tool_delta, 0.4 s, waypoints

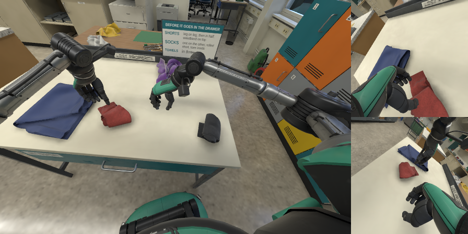R -34 367 340, 1 100 -1, -98 1 19, 28, tips 15 25 124, 21 68 126, 4 68 126, -13 69 122, -27 70 109. L -282 359 360, 20 97 -15, 76 -25 -61, 50, tips 15 -14 124, 21 -79 125, 4 -79 125, -12 -79 122, -27 -82 109. Base. Head -17 41. Camera 1226, 5 79 62, 100 -6 0

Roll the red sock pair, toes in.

R500500500500500500499t500501501i500500500r500500500l500500500 L500531495525499506501t500500499i500500500m500500500r500500500l500500500 B500500500
